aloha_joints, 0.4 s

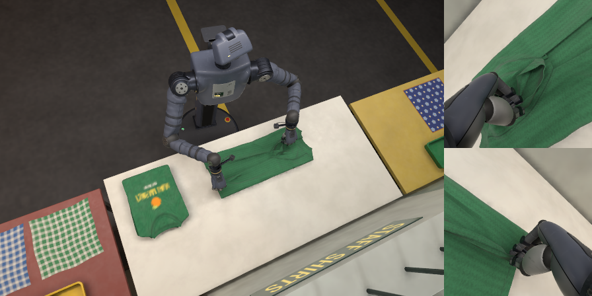R joints 33 20 -35 105 18 -89 33, 558 -114 33, -4 0 -100, 99 11 -4, 0, tips 15 36 125, 21 50 125, 3 49 125, -12 47 122, -28 49 109. L joints -5 53 2 130 44 -91 36, 390 340 39, -23 -3 -97, -97 -11 23, 0, tips 13 -41 124, 20 -50 125, 4 -50 125, -12 -47 122, -27 -49 109. Torso joints 656. Base. Camera 865 -364 1584, -31 19 -93, 27 96 11
[-0.088, 0.933, 0.035, 2.267, 0.769, -1.583, 0.627, 0.00, 0.013, -0.041, 0.124, 0.020, -0.050, 0.125, 0.004, -0.050, 0.125, -0.012, -0.047, 0.122, -0.027, -0.049, 0.109, 0.571, 0.351, -0.618, 1.830, 0.320, -1.556, 0.569, 0.00, 0.015, 0.036, 0.125, 0.021, 0.050, 0.125, 0.003, 0.049, 0.125, -0.012, 0.047, 0.122, -0.028, 0.049, 0.109, 0.656, 0.000, 0.000, 0.000]

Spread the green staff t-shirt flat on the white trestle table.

[-0.141, 0.942, 0.079, 2.279, 0.786, -1.573, 0.619, 0.00, 0.020, -0.075, 0.106, 0.019, -0.030, 0.116, 0.005, -0.040, 0.120, -0.012, -0.046, 0.122, -0.027, -0.049, 0.109, 0.557, 0.361, -0.616, 1.847, 0.319, -1.554, 0.570, 0.00, 0.020, 0.074, 0.106, 0.019, 0.029, 0.116, 0.005, 0.039, 0.120, -0.012, 0.046, 0.122, -0.028, 0.049, 0.109, 0.656, 0.000, 0.000, 0.000]
